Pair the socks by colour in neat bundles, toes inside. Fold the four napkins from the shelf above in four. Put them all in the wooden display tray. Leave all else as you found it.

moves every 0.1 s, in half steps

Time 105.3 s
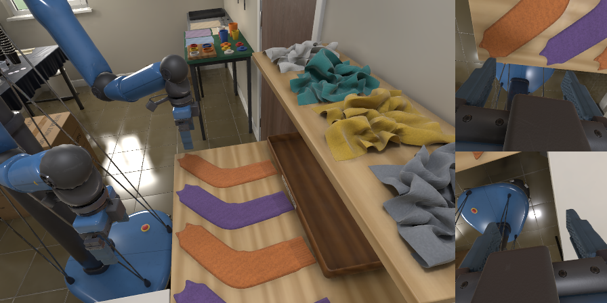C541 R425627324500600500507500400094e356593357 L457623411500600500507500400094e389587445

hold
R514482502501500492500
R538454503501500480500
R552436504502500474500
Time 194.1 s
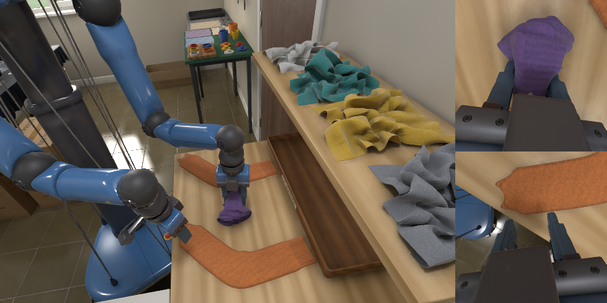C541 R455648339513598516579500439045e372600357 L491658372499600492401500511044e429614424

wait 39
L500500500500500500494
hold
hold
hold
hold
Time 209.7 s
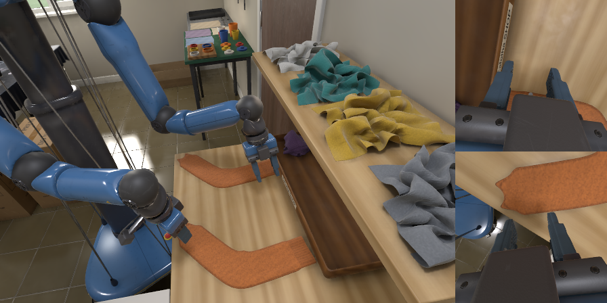C541 R455648339513598516579500439045e372600357 L519647383521595476404516478049e435613428

L516508415487498506497
L518508416487498506500
R500502502500500500497 L519510414489498504500
R503510510 L519510414489498504500
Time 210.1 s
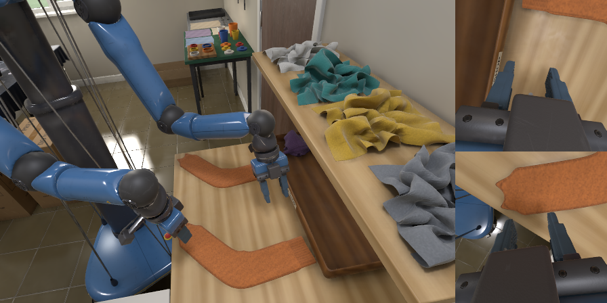C541 R455648340513598516579500439044e372600357 L523650364517593469404509475046e443609421

R505520519500502500500 L519510414489498504495
R505526523 L518508416489498504500
R504528525 L518508416489498504497
R506526525 L518508416489496504500
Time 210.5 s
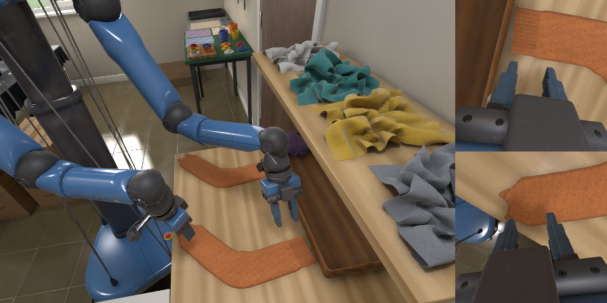C541 R456654345513598516578500438042e372601359 L527652345514591462404503473038e451603412

R507524523 L518512418489496504500
R505526523500502500500 L519522438
R507526523500502500497 L520532460
R506526525 L520536471
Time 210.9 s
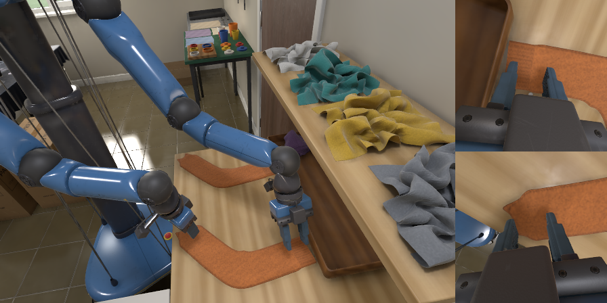C541 R458660350513598516578500437042e373601361 L531658332512590459404500471038e459594403

R505524523 L520536475
R502522514 L512530486
R499522504 L503522496
R500520500 L500520500
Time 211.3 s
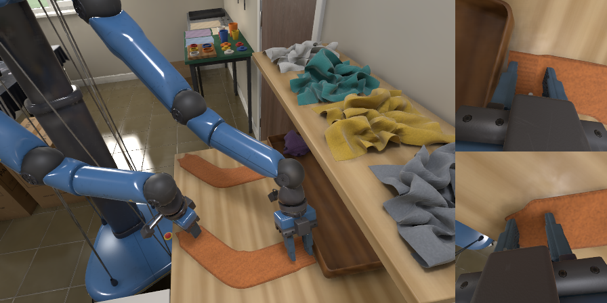C541 R458665352513598516578500437039e373601363 L533664329513590458404500471038e464587398

R500518500 L500518500
R500512500
L500502500
hold
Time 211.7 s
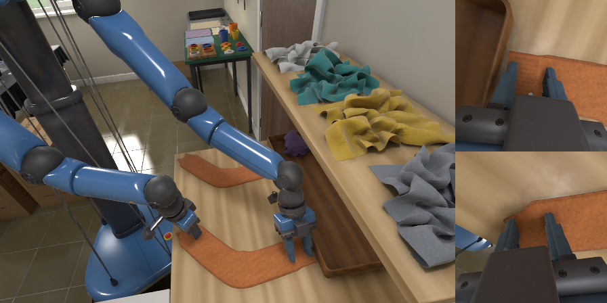C541 R458667352513598516578499437039e373600363 L533666329513590458404501471038e465585397

L500502500
R498504500502500500494 L500502500500500500492
R500504498 L496502499
R505504495500500500490 L490502499500500500490
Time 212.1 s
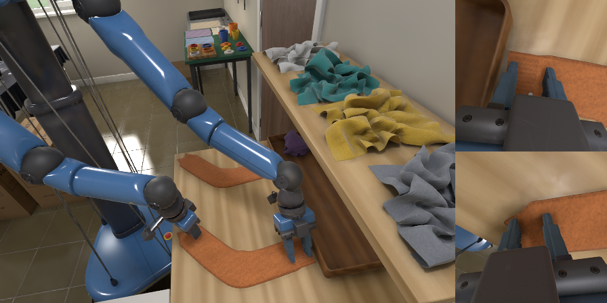C541 R459667352514598516578500437029e373600362 L533666329513590458404501471030e465586398

R505504495500500502494 L488502496
R505504495500500502490 L490502497500500502490
R505504495 L490502497500500502490
R505502495502500500495 L490502497500500500491
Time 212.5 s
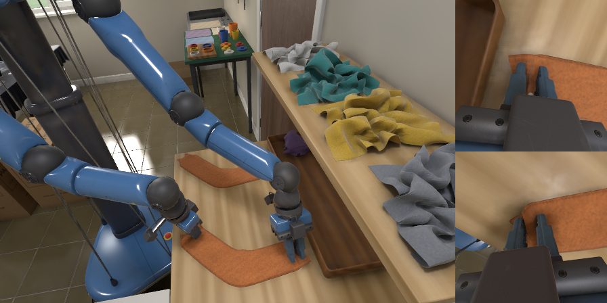C541 R460667351513598516578500437014e375599362 L531666328513590458404500471011e463588398

R505502495 L492502497500500500491
R505504495500500500493 L494502499500500500495
R505504497500500500493
R502502498500500500495
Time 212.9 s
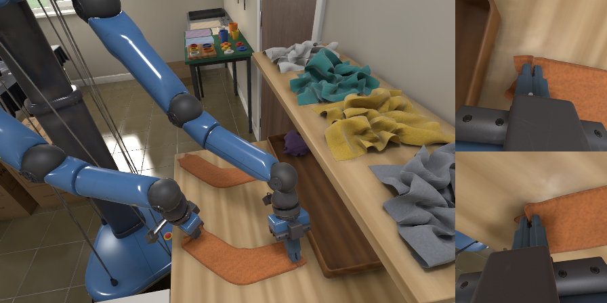C541 R461667350513598516578500437003e377598361 L529666328513590458404500471003e461590399

hold
hold
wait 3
R494482501 L496482501500502498500
R488462502 L490460503501502494500
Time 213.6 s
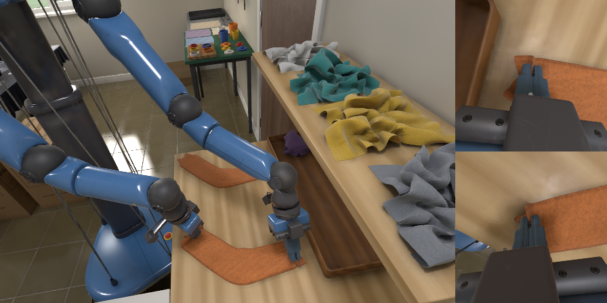C541 R461665350513598516578500437003e376598361 L529665328513590458404501472003e460591400

R485452504 L486450502501500492500
R485448506 L483448504501500492500
R485450506 L483448506501500492500
R485452504 L487452504501498492500
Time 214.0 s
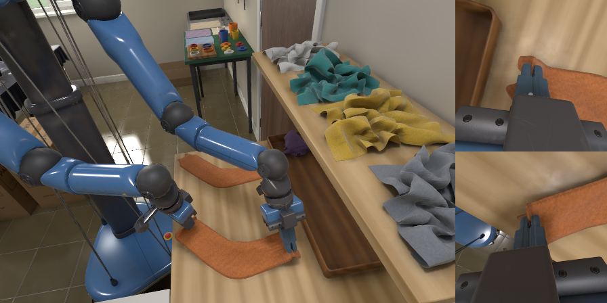C541 R457654351514598516578499437003e372601362 L526653329519589459404507472003e453598403

R487452504 L488454502501500492500
R487452504 L488452502501500492500
R485452504 L485452504501500494500
R485452504 L485450504501500494500
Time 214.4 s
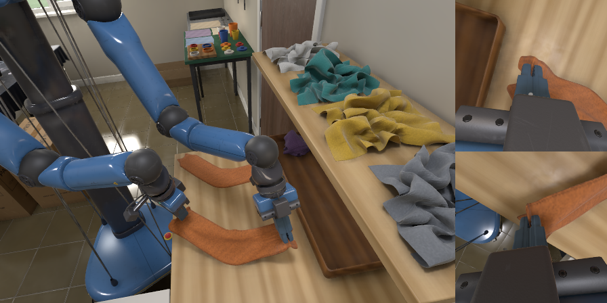C541 R455643352514598516578500437003e371602363 L523643330524588460405513472003e448601405

R485452504 L485450504501500492500
R487454504 L488456502501500492500
R494472501 L492474501
R498492500 L498492500
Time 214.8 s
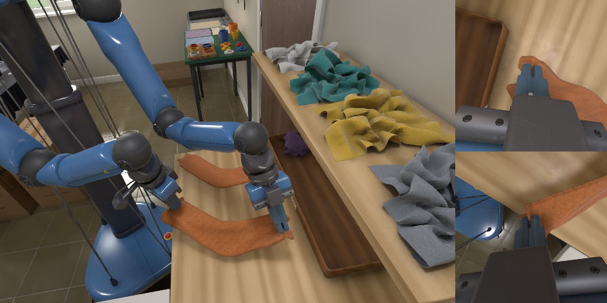C541 R452635352514598516578500437003e371602363 L520634331528587460406517472003e446603405

hold
L502500500
hold
hold
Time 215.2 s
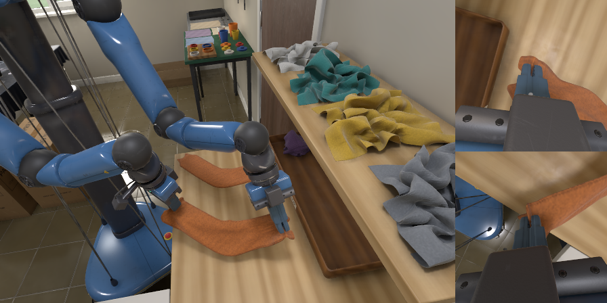C541 R452635352513598516578500437003e371602362 L520634331527587460406517472003e446603405

hold
hold
hold
B499501500
B493504500
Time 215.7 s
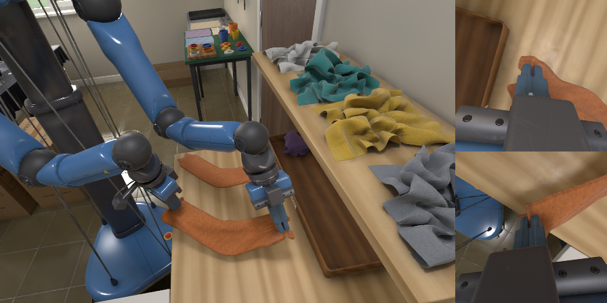C541 R452635353513598516578500437003e371602363 L520634331528588460406517472003e446603405

B485508500
B476513500
B468518500
B462522501
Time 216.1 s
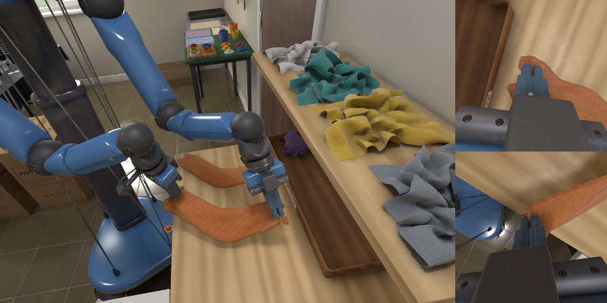C541 R450635366513598517578500437003e369602374 L519634344528588460406517472003e445603416

B457524501
B455525500
B454525500
B455525501
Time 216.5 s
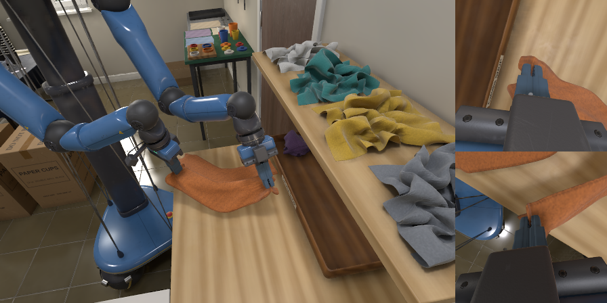C541 R448635390513598516578500437003e367602396 L516634368528587460406517472003e442603439

B457524501
B460522500
B465520500
B473516500
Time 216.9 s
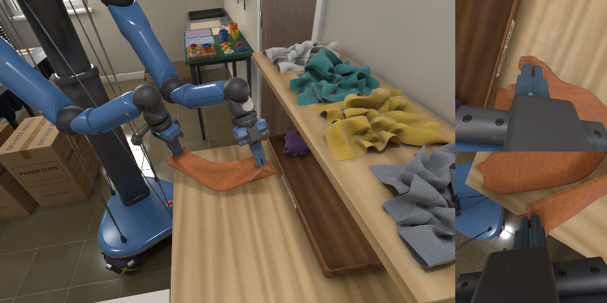C541 R446635408513598516578500437003e364602417 L514633386528587460406517472003e440603460

B481511500
B489506500
hold
hold
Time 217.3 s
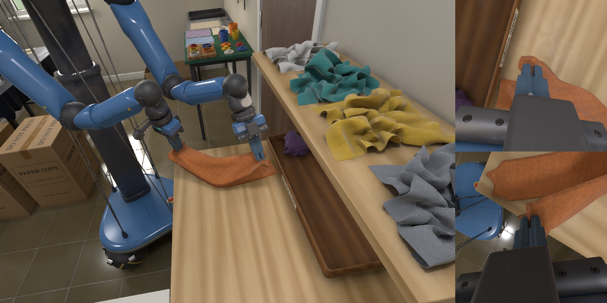C541 R445635414513598516578500437003e364602424 L513634392528587460406517472003e439603467

hold
hold
hold
hold
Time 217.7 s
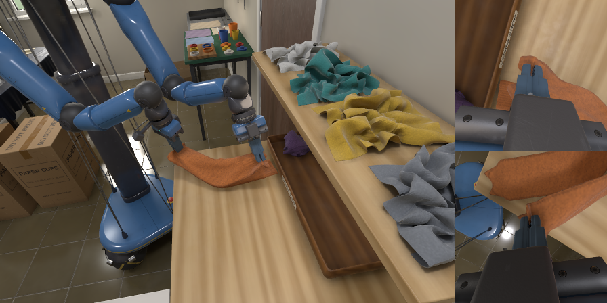C541 R445635413513598516578500437003e364602423 L513634392528587460406517472003e439603466

hold
hold
hold
R504514511 L503514508500500502500
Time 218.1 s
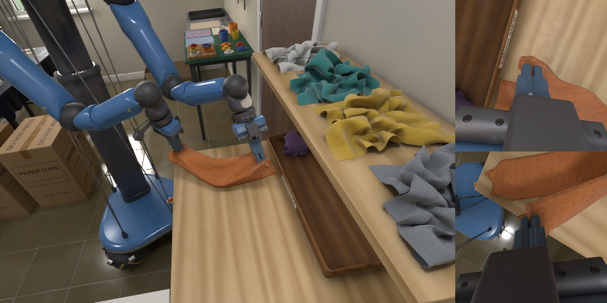C541 R445635414513598516578500437003e364602423 L514634392528587460406517472003e439603466

R507528523 L508528517499500504500
R508532527 L511532522499500506500
R510530526 L509532522499500506500
R507532521 L506532517499500504500
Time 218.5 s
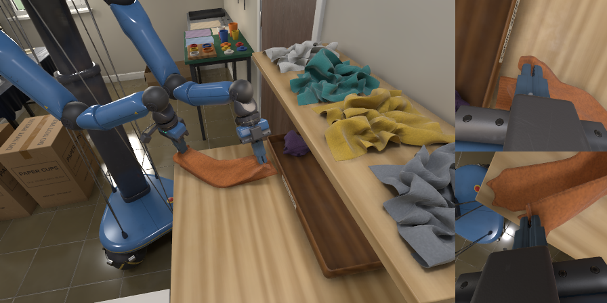C541 R447642419513598516578500437003e363603426 L516641397524588460405513472003e440603469

R502534514 L500534512499500504500
R500534512 L500532512499500506500
R502532514 L502532514499500506500
R503532519 L501532518499500506500
